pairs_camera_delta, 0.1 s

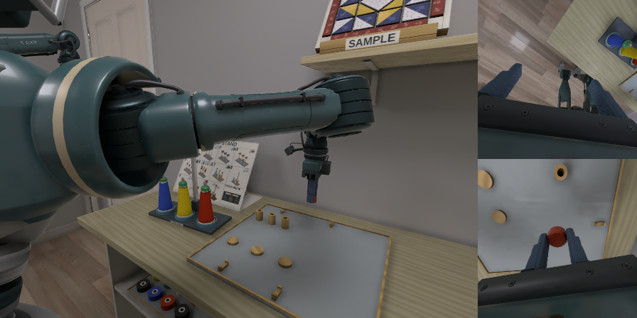R 223 114 706, 0 97 23, 47 -20 86, 29. L -581 -194 827, 1 98 22, 98 3 -19, 110. Base. Camera 1217, -1 -98 -22

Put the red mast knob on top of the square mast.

R: position x=-36 y=-38 z=+10 rotation rx=-0.1 ry=+0.2 rz=+0.1 grip=-29 | L: position x=+0 y=+1 z=+0
